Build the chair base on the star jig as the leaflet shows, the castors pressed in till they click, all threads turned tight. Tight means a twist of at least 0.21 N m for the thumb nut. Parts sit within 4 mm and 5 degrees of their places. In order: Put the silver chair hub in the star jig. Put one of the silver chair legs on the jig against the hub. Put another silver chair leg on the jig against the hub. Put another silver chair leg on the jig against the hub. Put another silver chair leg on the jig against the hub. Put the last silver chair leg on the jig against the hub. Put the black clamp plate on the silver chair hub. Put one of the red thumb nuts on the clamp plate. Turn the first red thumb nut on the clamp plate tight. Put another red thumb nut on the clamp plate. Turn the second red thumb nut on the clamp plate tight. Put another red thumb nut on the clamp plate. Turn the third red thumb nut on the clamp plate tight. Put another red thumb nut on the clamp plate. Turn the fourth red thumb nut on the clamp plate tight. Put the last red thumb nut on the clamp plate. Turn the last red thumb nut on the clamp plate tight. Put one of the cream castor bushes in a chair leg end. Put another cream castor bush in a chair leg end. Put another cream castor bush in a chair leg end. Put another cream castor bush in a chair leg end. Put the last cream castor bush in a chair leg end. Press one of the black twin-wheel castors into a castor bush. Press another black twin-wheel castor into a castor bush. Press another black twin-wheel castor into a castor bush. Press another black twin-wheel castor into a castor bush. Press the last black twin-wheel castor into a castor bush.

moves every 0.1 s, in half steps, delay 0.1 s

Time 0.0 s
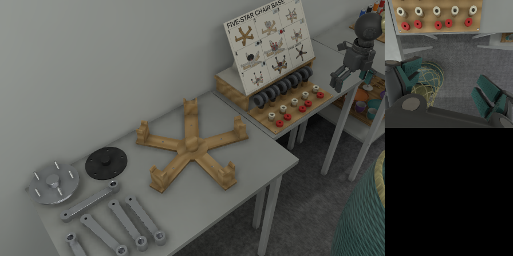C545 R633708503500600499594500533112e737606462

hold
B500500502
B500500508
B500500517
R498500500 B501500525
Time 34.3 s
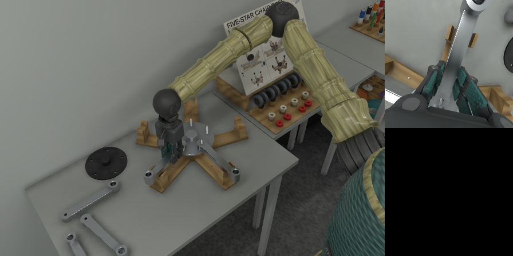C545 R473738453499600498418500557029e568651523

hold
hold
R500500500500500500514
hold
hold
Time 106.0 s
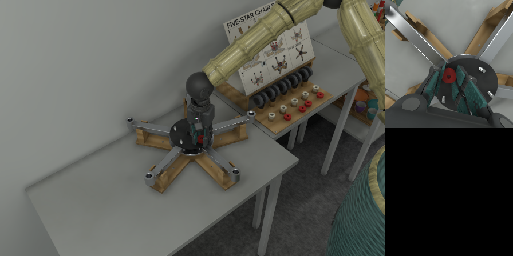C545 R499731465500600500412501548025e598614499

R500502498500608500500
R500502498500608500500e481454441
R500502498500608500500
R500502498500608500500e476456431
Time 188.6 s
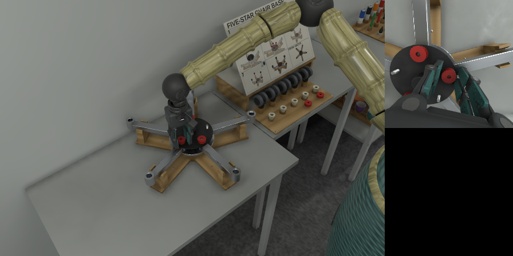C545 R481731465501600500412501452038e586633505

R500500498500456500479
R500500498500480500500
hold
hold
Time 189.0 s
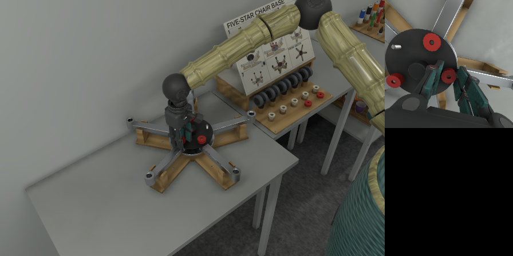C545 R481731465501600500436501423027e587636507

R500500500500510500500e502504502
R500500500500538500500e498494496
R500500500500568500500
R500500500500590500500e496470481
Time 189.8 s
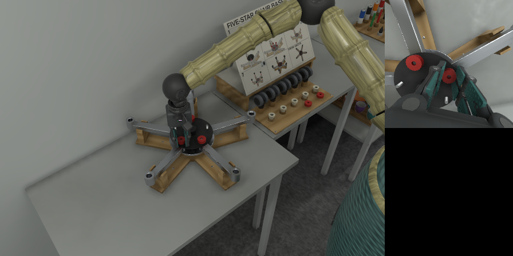C545 R481731465500600500400500498026e586628502

R500500498500610500500
R500500498500610498500e489456460
R500500498500610498500
R500500498500608498500e488456452
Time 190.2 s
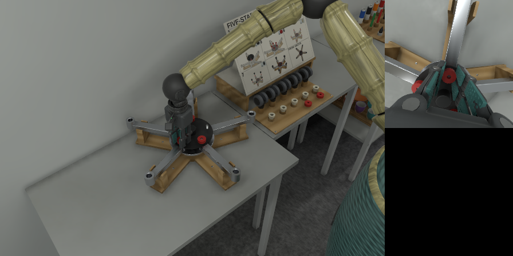C545 R481731465500600500439500579026e583616492

R500500498500608498500
R502500498500610498500e484458446
R502500498500608498500
R502500498500608498500
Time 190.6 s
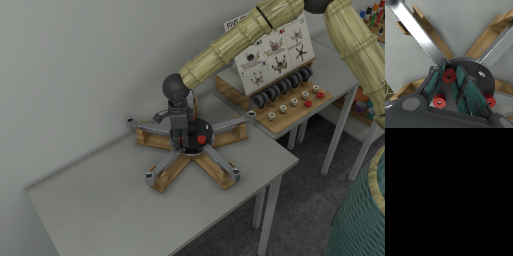C545 R481731465500600500517500599026e580607480

R500500498500608500500e478462433
R500500496500608500500
R500502496500610500500
R500502496500610498500e475470425
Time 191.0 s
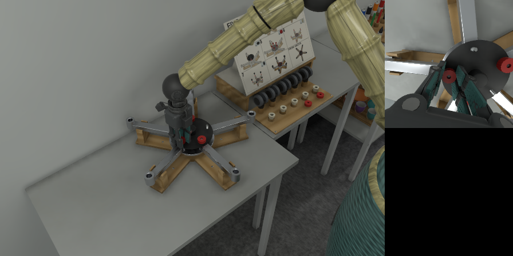C545 R481731465500600500578500563026e577600468

R500502496500608498500
R502502496500608500500
R500502496500610500500e472484416
R500502496500608498500
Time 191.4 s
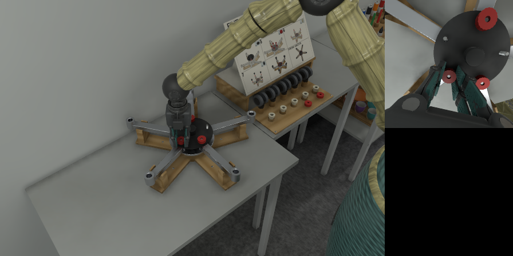C545 R481731465500600499599500485026e571594451

R500502496500604498500
R500502496500594498500e472496426
R500502496500574498500
R500502496500540498500
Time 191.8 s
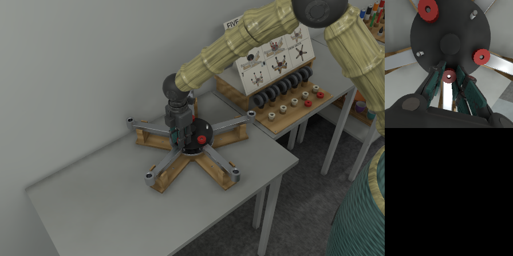C545 R481731465500600499559500419025e565593435

hold
hold
R500502496500498498511
hold
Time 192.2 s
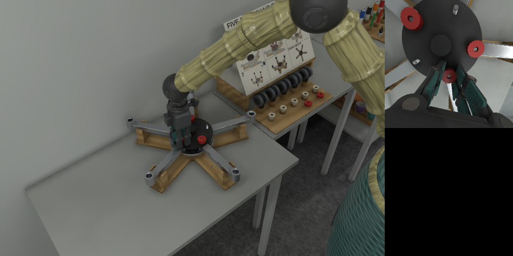C545 R481731465500600500543500410026e564593430

hold
R500498500500500500500
R500500500500492500500
R500500500500458500500
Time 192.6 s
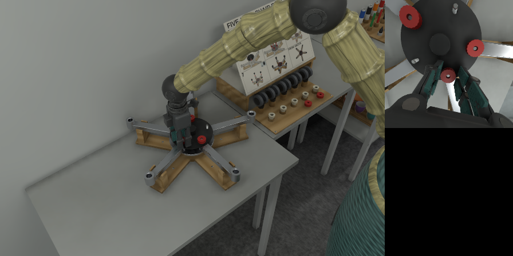C545 R481731465501600500544499410037e563593430

R500500500500424500500e523500563
R502500500500402500500
R502500500500394500500
R498498498500390500500e530514586
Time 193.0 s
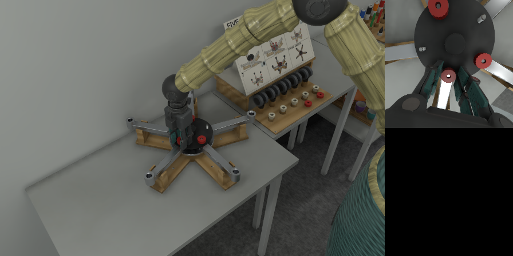C545 R481731465501600500582500442037e567593441

R498498498498390500500
R500500502498390500500
R500500500500390500500e527528582
R498498498500390500500
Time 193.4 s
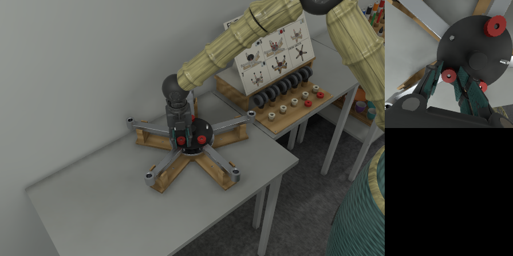C545 R481731465501600500597499523037e573597459

R502500500500390500500
R500500502500390500500e523540575
R500500500498390500500
R500500500498390500500
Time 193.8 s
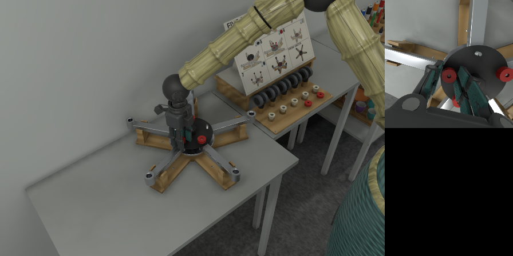C545 R481731465501600500548499588037e579604476

R500500500500390500500e515544560
R500500498500390500500
R500502500500390500500e514548552
R500502500500388500500
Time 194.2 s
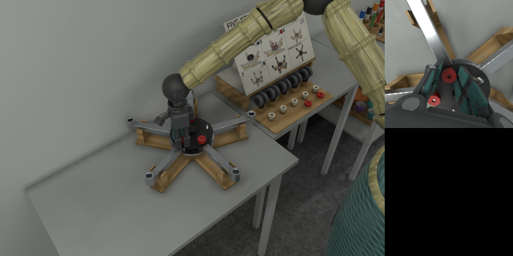C545 R481731465501600500466500594037e582614489

R500500498500390500500e511546544
R500498498500392500500
R500500500500394500500e508542535
R500500500500394500500
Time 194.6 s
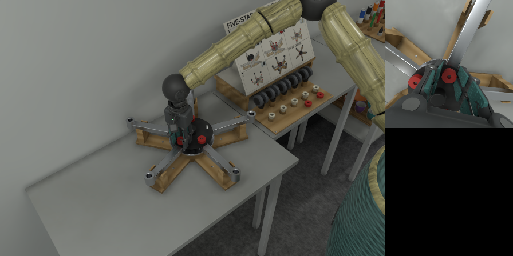C545 R481731465501600500404501528037e585626501

R500502500498396500500e507542529
R500500498500396500500
R500500500500396500500e505538525
R500500498500418500500
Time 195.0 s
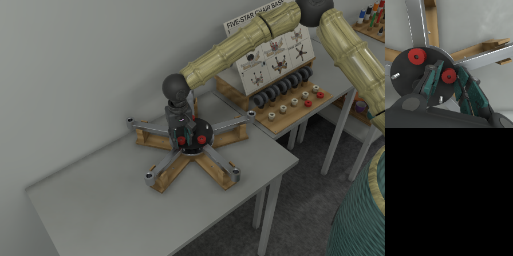C545 R481731465501600500409501459037e586632505

R500502500500446500479
R500500500500472500500
R500498498500490500500
hold
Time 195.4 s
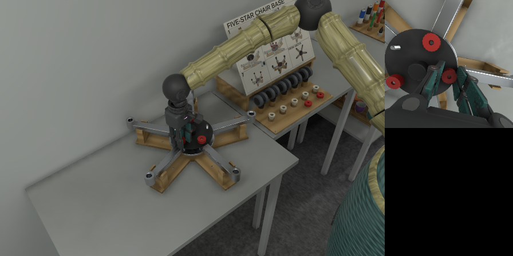C545 R481731465501600500436500423026e587637508

R500498500500502500500
R500498500500526500500e500498498
R500498500500558500500
R500498498500582500500
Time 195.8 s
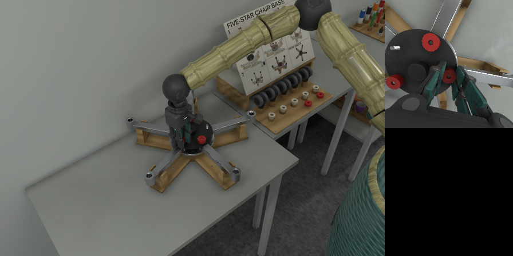C545 R481731465501600500431500428025e587637508

R500500498500598500500e496468481
R500500498500604500500
R502500498500606500500e495462473
R502500498500608500500
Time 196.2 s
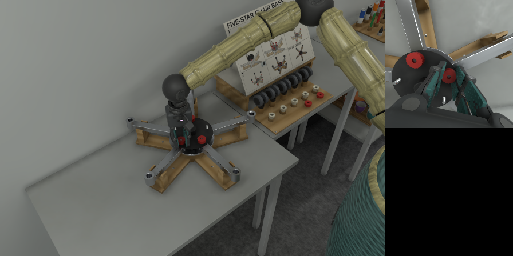C545 R481731465501600500401501489025e586630503

R502500498500608500500e494460467
R502500498500608500500
R502500498500606500500e491456461
R502500498500606500500
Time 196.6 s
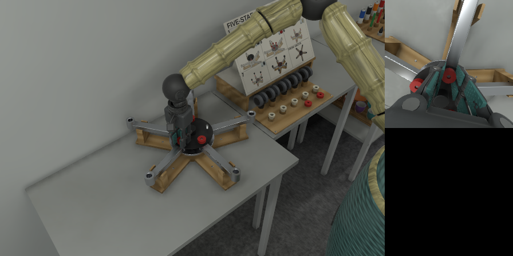C545 R481731465500600500425501566025e584621496

R502502498500606500500e487456454
R502502496500606498500
R502502496500606498500e483458444
R502502496500606498500
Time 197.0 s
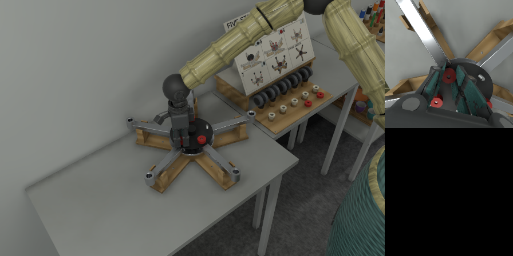C545 R481731465500600500506500600025e581609483

R502502496500606498500e479460437
R502502496500608498500
R502502496500606498500
R502504496500606498500e476468427
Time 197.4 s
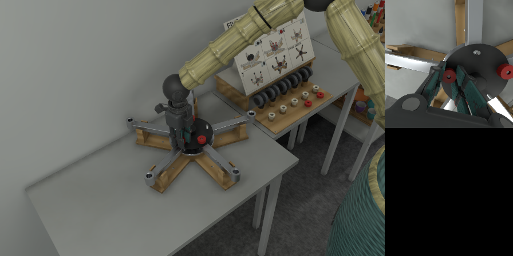C545 R481731465500600500570500572025e578602472

R502504496500608498500
R502504496500608498500
R503504494500604498500e473480422
R503504494500598498500
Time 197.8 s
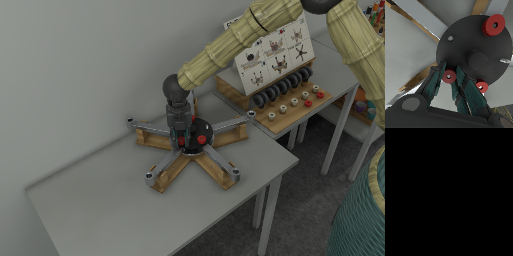C545 R481731465500600500600500499025e572596456

R502504496500584498500
R502504496500554498500
hold
hold
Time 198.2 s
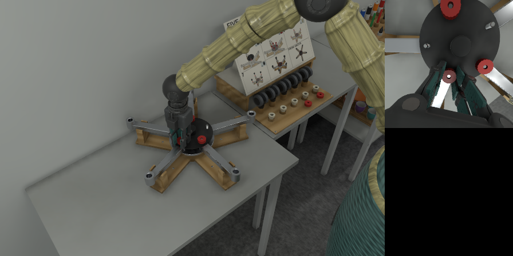C545 R481731465500600500583500444024e568593443

R502504496500504500514
hold
hold
hold
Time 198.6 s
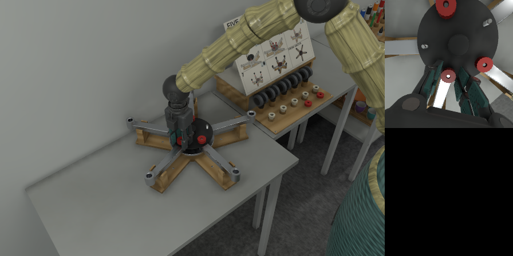C545 R481731464500600500582500442038e568593442

hold
hold
R500478498
R508458503500498500500
R544464521500490500500e548474524
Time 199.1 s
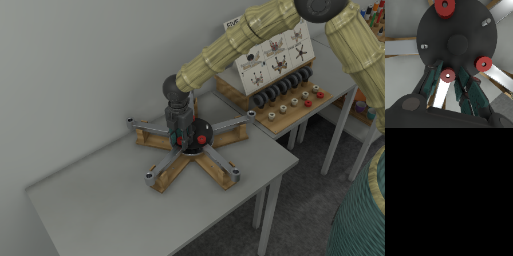C545 R481730464501600500581500442038e568592442

R580486542500480500500e565472548
R600500554498476500500e576472555
R606500557500476500500e580474554
R607498553500474500500
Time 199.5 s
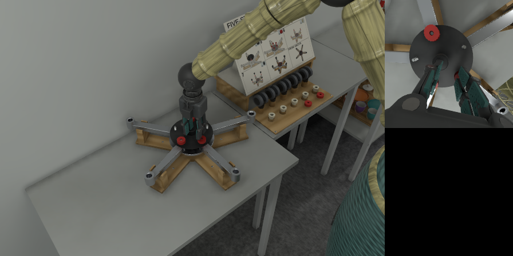C545 R496726473500600500588500452038e582586449

R609498553500474498500
R608500557500474498500
R608500557500474498500e591488551
R608498557500474498500e597492552
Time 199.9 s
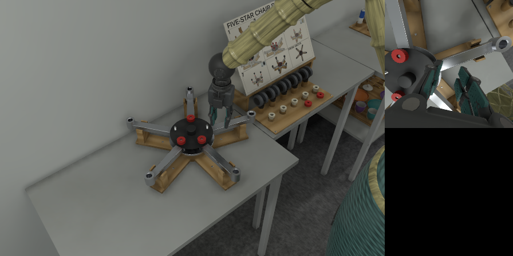C545 R519726484500600500596500470038e600581460

R608500557500476498500e595496546
R608500555500476498500e598498540
R606498555502474498500e600500536
R608498557502474498500
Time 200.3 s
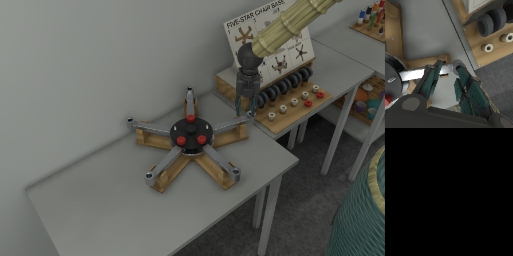C545 R543726497500600499599500489038e623580472

R608500559500474498500
R608500557500474498500e609514529
R608498557502476498500e612516523
R608498557502476498500
